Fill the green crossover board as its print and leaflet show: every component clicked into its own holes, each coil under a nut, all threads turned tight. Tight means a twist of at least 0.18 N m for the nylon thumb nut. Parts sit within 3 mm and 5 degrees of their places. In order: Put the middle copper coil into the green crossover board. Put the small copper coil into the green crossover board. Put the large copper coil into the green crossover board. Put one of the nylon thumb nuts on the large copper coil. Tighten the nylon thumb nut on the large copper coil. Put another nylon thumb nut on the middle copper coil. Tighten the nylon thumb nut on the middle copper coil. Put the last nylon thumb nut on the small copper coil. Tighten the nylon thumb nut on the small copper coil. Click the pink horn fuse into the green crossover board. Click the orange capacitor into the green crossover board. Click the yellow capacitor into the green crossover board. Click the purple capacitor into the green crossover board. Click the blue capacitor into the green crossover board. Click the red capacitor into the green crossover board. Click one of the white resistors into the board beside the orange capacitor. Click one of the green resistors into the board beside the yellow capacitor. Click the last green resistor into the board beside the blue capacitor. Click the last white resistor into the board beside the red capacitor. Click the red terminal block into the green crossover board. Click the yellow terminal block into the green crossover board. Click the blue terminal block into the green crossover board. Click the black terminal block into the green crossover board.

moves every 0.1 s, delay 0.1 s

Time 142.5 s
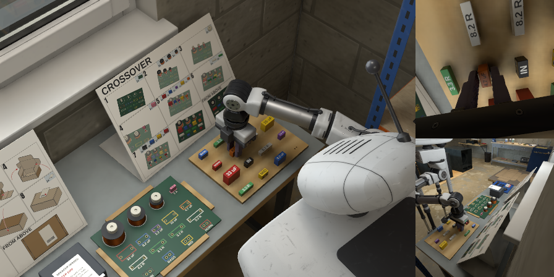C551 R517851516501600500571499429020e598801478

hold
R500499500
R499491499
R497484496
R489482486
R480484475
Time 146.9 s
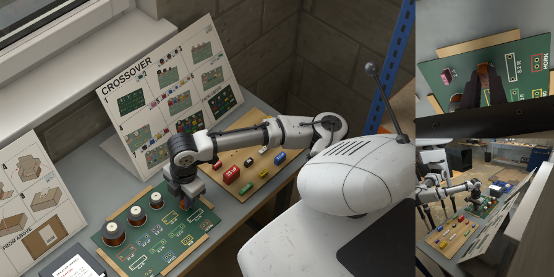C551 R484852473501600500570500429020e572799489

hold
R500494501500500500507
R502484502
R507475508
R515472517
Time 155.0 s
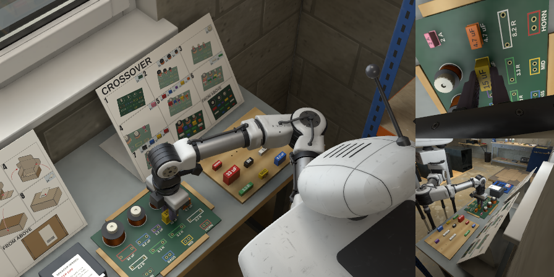C551 R474850463501600500570500429018e558798492

R500498500e501495500
hold
hold
hold
R500498500500500500510
R500498500500500500508
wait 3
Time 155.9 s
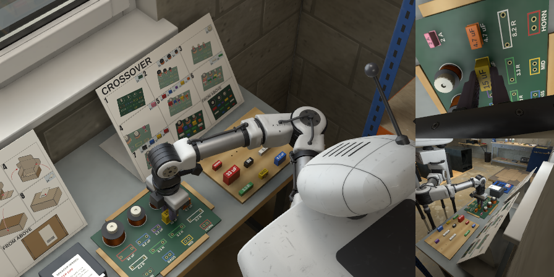C551 R474850463501600500570500429018e558796492

hold
hold
hold
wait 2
R500495500
R501486500
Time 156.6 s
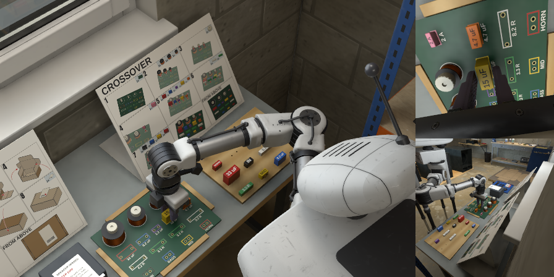C551 R474850464501600500570500429026e558796492

R506481505500493500500
R515482513500483500500
R524488522500472500495
R532495528500463500500
R537499532500457500500e543510489
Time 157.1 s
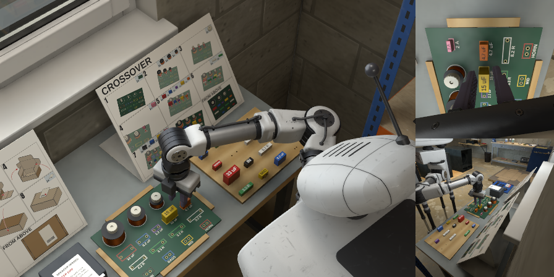C551 R481842470500600500588500453026e566795491

R538500533500456500500e542507487
R538500533500456499500e543492484
R538500533500455499500e538490483
R539501533500455499500e534502483
R538499533501455500500e531508483
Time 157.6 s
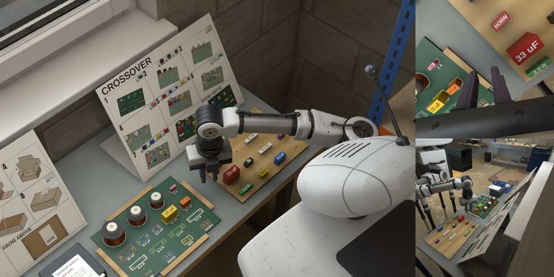C551 R501842487501600500595500531021e588796483

R538500533501456500500e530504482
R538500533501456499500e526490482
R538500533500455499500e523490483
R538500533500455499500e520499485
R538501533500455500500e518507486
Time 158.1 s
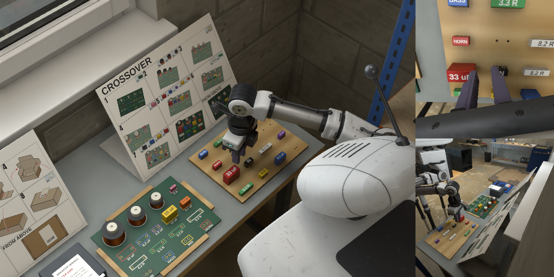C551 R519842503501600500550500587021e603795474

R538500533501455500500e516507487
R538500533501455499500e513505489
R538500533501456499500e510502491
R537501531500458499500
R533501529500461499500
